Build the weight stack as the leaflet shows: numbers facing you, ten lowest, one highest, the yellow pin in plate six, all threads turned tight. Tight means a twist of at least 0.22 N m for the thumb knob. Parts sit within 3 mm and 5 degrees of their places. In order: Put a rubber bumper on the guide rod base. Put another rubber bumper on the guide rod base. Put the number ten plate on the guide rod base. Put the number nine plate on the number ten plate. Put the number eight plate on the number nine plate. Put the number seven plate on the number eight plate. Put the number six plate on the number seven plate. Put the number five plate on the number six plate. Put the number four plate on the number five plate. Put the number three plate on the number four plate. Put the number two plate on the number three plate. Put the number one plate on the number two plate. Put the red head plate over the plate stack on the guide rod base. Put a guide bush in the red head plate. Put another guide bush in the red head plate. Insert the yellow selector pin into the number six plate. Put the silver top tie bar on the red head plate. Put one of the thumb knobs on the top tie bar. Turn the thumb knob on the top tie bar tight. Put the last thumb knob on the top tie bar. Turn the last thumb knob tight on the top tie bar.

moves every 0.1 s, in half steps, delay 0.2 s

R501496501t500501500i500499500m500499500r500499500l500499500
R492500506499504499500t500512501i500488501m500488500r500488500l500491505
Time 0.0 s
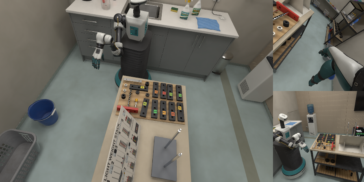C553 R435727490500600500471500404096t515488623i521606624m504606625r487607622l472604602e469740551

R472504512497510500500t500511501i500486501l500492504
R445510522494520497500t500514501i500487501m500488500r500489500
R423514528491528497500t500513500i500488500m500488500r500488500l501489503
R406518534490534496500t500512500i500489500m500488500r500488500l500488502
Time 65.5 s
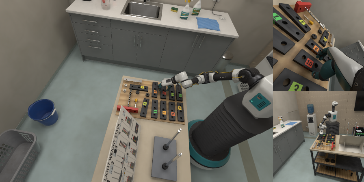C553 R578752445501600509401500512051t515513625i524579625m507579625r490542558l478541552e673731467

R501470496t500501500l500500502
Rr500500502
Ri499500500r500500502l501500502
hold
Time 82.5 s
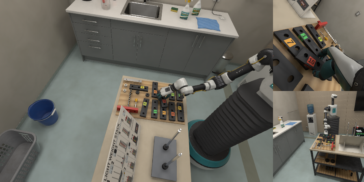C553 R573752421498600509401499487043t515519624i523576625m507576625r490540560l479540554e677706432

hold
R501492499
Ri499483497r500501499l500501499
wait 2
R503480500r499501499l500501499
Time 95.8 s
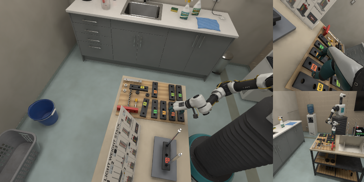C553 R591742383505600508401504513053t515512625i523581626m506581625r490540566l479539560e682700418

R499514521
R500506508
hold
hold
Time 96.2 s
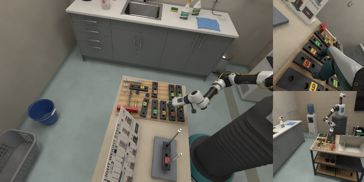C553 R591746393501600508401500512053t515512625i523581626m506581625r490540566l479539560e683692429

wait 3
R499498496
R497498494
hold
R499498499
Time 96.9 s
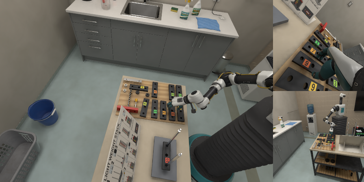C553 R591746393501600508401500512053t515512625i523581626m506581625r490540566l479539560e684692429

hold
hold
R501512501
R503528503501500501500
R503534503
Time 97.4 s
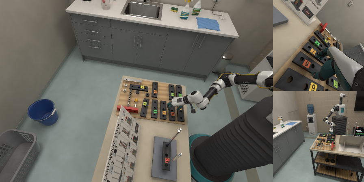C553 R591746393501600508401500512053t515512625i523581626m506581625r490540566l479539560e683692429

R501530501
R500524500
R500520497
R499512496
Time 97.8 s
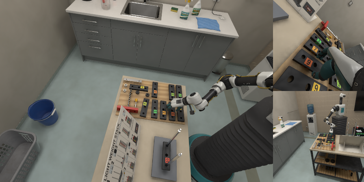C553 R591752394501600509401500512053t515512625i523581626m506581625r490540566l479539560e686696425

R497504497
R496498499
R494498500t500494500i500506500m500508501
R494498500m500510501
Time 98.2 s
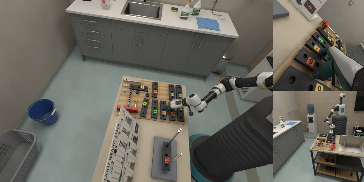C553 R591756394501600509401500512053t515512625i523581626m506580625r490540566l479539560e687698423

R494498500m500512501
Ri500503499m501511500
Rm501510500
Rm501510500
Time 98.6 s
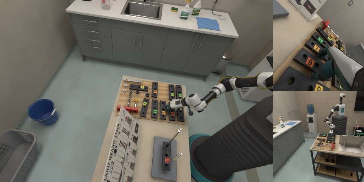C553 R590755394500600509401499512062t515507625i523585626m506583625r490540566l479539560e686698423

hold
R501500496
R506502497t500504500i500494501m500499501
R506502497m500496501
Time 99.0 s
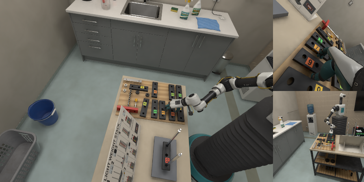C553 R590755394500600509401499512066t515507625i523587625m507587625r490540566l479539560e686698423

R503502497t500504500i500495500m500495500
Rt500503500i500496500m500495500
Rt500503500i500495500m500495500
Rt500503500i500495500m500495500
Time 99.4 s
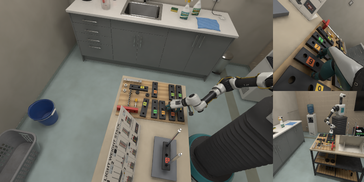C553 R590756394500600509401499512058t515510625i523581626m506585626r490540566l479539560e687698423

Rt500503500i500495500m500495500
Rt500504500i500499500m500494500
Rt500504500m500495500
Rt500500499i500498500m500499500
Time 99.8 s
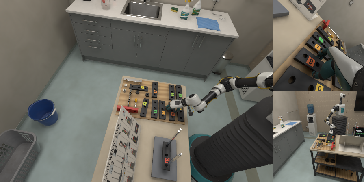C553 R590756394501600509401500512049t515514625i524577626m506579626r490540566l479539560e687698423

Rt501512498i500492499m500495498r500500498l500500499
Rt501524495i499486497m500489496r500500497l501500497
Rt502532492i498482496m499484495
Rr500500497l501501497
Rt502531492i498482496m499484496r500500497l501500497
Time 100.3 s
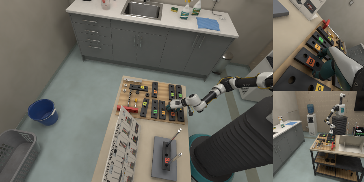C553 R590756394501600509401500512044t515517624i524576625m507576625r490540564l479539558e687698423

Rl500500498
Rr500500497l500500498
hold
R501488499r500501497l500501498
R501476499
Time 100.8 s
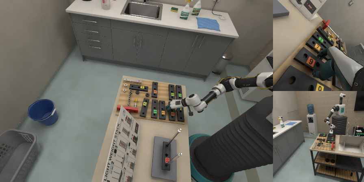C553 R590756394500600509401499512044t515517624i523575625m506575625r490540560l479540555e687698422

R500458497
R496436493t502532491r500501498l500501498
R490416482
R477410466501502501500
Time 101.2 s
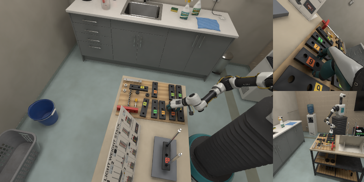C553 R591754394501600509401500512044t515516624i523575625m506575626r490541558l479541553e686696425

R467406451503502503500r499501499
R458402440503502503500
R457400435
R455398434500502503500
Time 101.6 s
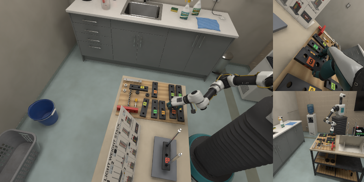C553 R587738389500600510401499513043t515517624i523575625m506575626r490542556l478541551e679694425

R458400434
R460400435497502503500
R460400435
R460400435497500503500
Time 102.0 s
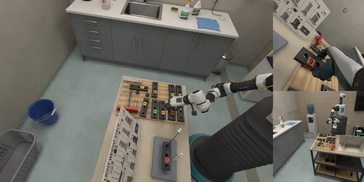C553 R577719376499599510401497514043t515517624i523575625m506575626r490542556l478542551e667701406

R461398434497500503500
R462400433496500501500
R465398430
R467400428496500501500
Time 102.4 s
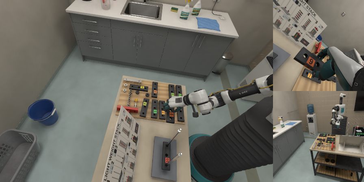C553 R568702363498600508401497515043t515517624i523575625m506575626r490542556l478542551e653700384

R469402425
R474404421
R482408415
R492414411501502501500
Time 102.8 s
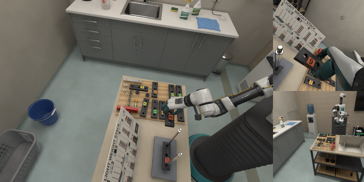C553 R561683349498600506401497515043t515517624i523575625m506575626r490542556l478542551e642690362

R502422404
R516436398501500501500
R526454399503500500500
R530472409503500500500
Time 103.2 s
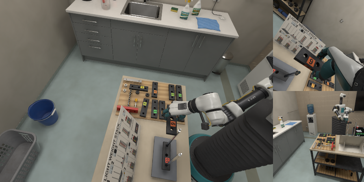C553 R558668331498600506401497516043t515517624i523575625m506575626r490542556l478542551e637675341

R529488425503500500500
R526500439
R521504456501500501500
R517504469
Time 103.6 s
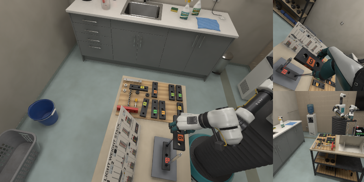C553 R562663312498600509401497516043t515517624i523575625m506575626r490542556l478542551e642668327

R511498483
hold
R504490499
R504490499
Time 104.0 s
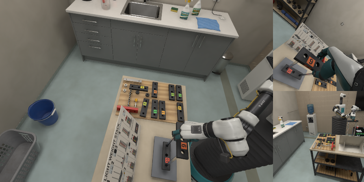C553 R565666305498600509401496516043t515517624i523575625m506575626r490542556l478542551e646669322

hold
hold
hold
R506488500
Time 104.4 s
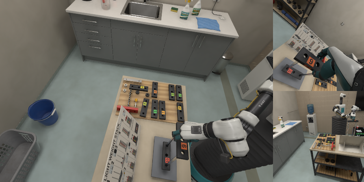C553 R565666305498600509401496516043t515517624i523575625m506575626r490542556l478542551e646669322

R508488500t501531492m500484494r500501500
R508488500
hold
hold
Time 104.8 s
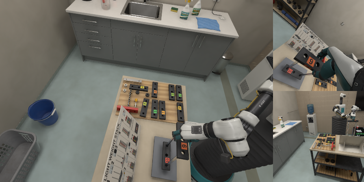C553 R565666305498600509401496516043t515517624i523575625m506575626r490543556l478542551e646669322

R503498500
R503506500
R503514500
R503516500
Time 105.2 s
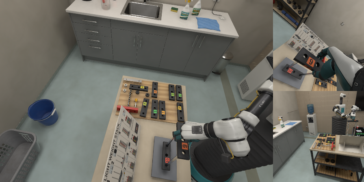C553 R565666305498600509401496516043t514517624i523575625m507575626r490543556l478542551e647669322

R506518500
R506516500
R504512499
R504506499
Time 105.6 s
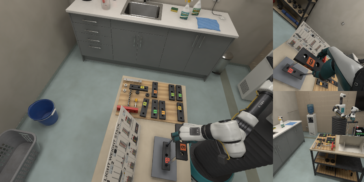C553 R565671305498600509401496516043t514517624i523575625m507575626r490543556l478542551e648672323

R504500499
hold
hold
R504486499501502499500
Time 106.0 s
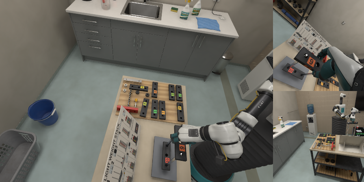C553 R565675305498600509401496516043t514517624i523575625m507575626r490543556l478542551e649674324

R504482499
Rt503532491i499483496
R507488498
hold
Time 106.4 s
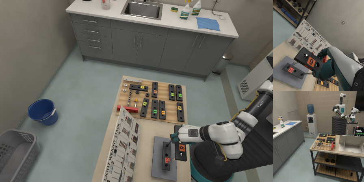C553 R565674305498600510401497517043t514517624i523575625m507575626r490543556l478542551e649673323

R507492501
R506492503
R503492503
hold
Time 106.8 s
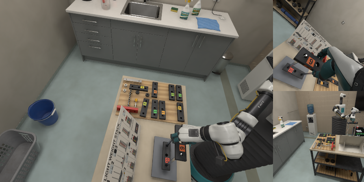C553 R565674305498600510401497517043t515517624i524575625m507575625r490543556l478542551e649674323

R501490499
R500490497
R501492496
R504492496
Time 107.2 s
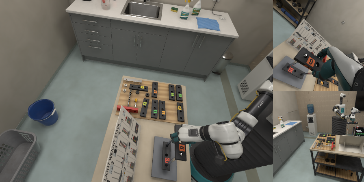C553 R565674306498600510401497517043t515517624i524575625m507575626r490543556l478542551e649674324

R507490496
R507490498
R508490500
R506494500
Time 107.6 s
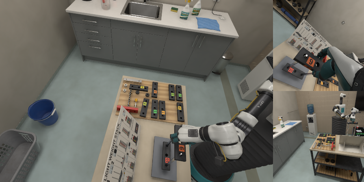C553 R565675305498600510401497517043t515517624i524575625m507575625r490543556l478542551e649674324

R503494500
R503494500
hold
hold
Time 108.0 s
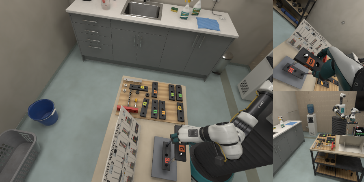C553 R565675305498600510401497517043t515517624i524575625m507575625r490543556l478542551e649674324

R504502501
R504518501t504531491
R504540499
R504556499
R504578499
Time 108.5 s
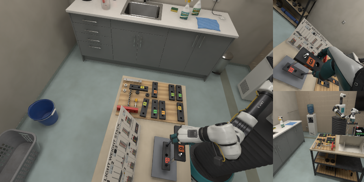C553 R565678306499600510401497517043t515517624i524575625m507575625r490543556l478542551e650676324

R504592499
R504602499
R504602499499500501500
R504604499
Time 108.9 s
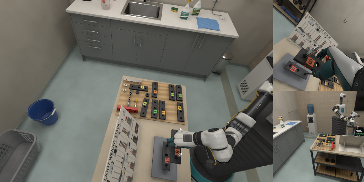C553 R565694305499599510401497516043t516517624i524575625m507575625r490543556l478542551e654683327

R504602499
R504594499
R504584499
R504570499
